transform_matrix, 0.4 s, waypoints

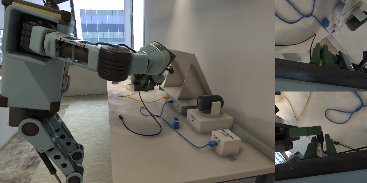R 475 -175 158, -25 53 -81, 25 -77 -58, 22. L 491 -154 147, 16 -84 -52, 60 -34 72, 8. Base. Camera 199 -992 417, 26 91 -31, 96 -28 -1
right matrix: 0.935 0.251 -0.251 0.475 0.350 -0.775 0.527 -0.175 -0.062 -0.580 -0.812 0.158; gripper: 0.022
left matrix: 0.781 0.602 0.165 0.491 0.435 -0.336 -0.835 -0.154 -0.447 0.725 -0.524 0.147; gripper: 0.008
base: 0.000 0.000 0.000

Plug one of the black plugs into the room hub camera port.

right matrix: 0.935 0.251 -0.251 0.475 0.350 -0.775 0.527 -0.175 -0.062 -0.580 -0.812 0.157; gripper: 0.000
left gripper: 0.030
